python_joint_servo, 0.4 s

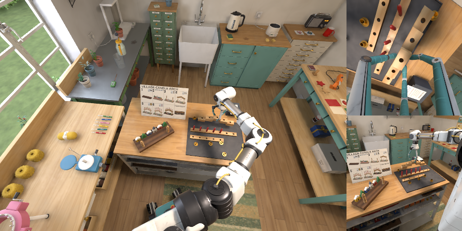R joints 59 72 -65 75 82 -83 36, 520 -645 141, 0 0 -100, 83 -56 0, 36, tips 0 -30 199, 17 11 198, -18 11 198. Torso joints 478. Base. Camera 54 -30 1174, 51 -23 -83, -40 -91 0
arm.servo_j([1.024, 1.249, -1.129, 1.310, 1.430, -1.441, 0.623])
arm.gripper.move(0.036)
arm.move_thumb(0.000, -0.030, 0.199)
arm.move_index(0.017, 0.011, 0.198)
arm.move_middle(-0.018, 0.011, 0.198)
torso.move(0.478)
base.move(0.000, 0.000, 0.000)

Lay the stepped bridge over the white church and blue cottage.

arm.servo_j([1.082, 1.257, -1.085, 1.613, 1.425, -1.579, 0.745])
arm.gripper.move(0.020)
arm.move_thumb(0.000, -0.017, 0.196)
arm.move_index(0.014, 0.003, 0.197)
arm.move_middle(-0.014, 0.003, 0.197)
